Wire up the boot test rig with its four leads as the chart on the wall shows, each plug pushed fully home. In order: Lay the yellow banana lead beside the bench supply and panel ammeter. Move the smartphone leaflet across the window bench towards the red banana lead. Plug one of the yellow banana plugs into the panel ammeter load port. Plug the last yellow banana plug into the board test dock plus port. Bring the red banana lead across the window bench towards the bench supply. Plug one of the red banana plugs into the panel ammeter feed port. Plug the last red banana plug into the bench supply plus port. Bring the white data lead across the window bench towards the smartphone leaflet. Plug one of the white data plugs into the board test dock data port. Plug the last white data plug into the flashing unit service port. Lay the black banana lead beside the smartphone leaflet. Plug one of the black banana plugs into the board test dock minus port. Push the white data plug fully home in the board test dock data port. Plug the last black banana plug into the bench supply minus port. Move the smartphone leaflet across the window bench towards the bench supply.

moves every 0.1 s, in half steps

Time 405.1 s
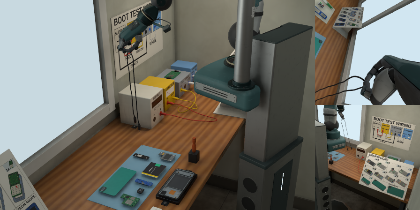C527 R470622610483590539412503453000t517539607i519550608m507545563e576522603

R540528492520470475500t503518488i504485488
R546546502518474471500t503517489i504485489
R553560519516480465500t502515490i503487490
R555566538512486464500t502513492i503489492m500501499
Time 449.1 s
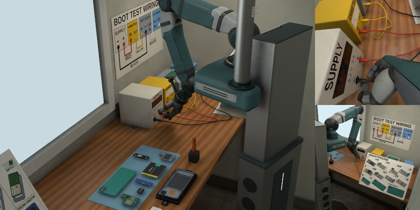C527 R498715655417555495542569559011t517529606i518566608m506544578e511583652

R507480490m500500497
R502492496m500500498
hold
hold
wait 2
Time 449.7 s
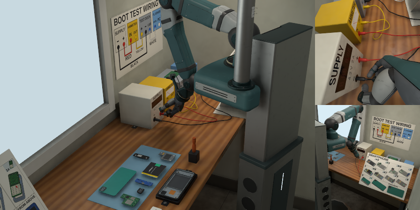C527 R499713653417555495542569559012t517528606i518566608m506544574e512581651

R500502500
hold
hold
hold
R518484521507490490500t500498500i500502500
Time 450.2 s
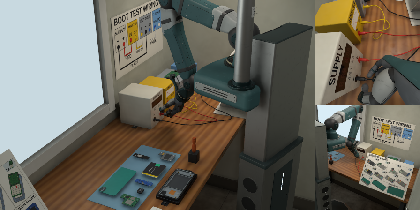C527 R499713653417555495542569559012t517528606i518566608m506544574e511581651

R537468542515482481500t499496500i499504500
R556452566519472472500
R564444579522464466500t500497500
R568438586522458462500
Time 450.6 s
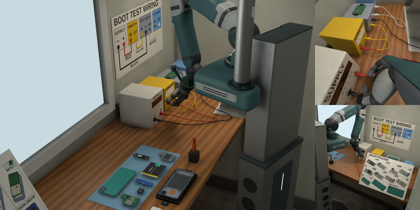C527 R509705665429570488540553574017t517525606i517570608m506544574e526568659

R569438588519456460500
R571440589514454460500
R574440587512452461500
R580440580509450462500
